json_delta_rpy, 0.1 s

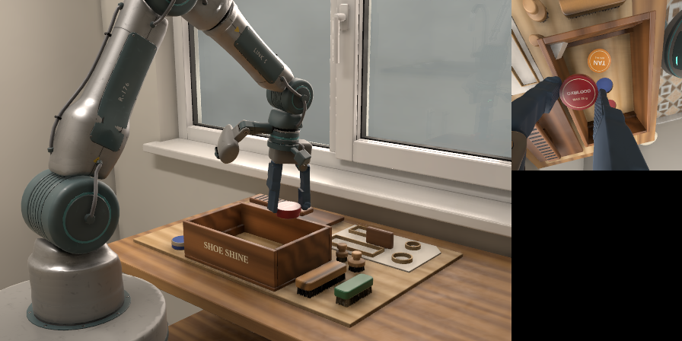R 518 -20 140, -7 11 -99, -86 49 12, 56. Base. Camera -485 -916 578, 70 67 -26, 68 -73 -2

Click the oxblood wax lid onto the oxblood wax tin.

{"arm": {"position": {"x": -7.7, "y": 21.7, "z": 0.0}, "grip": 0.52}}
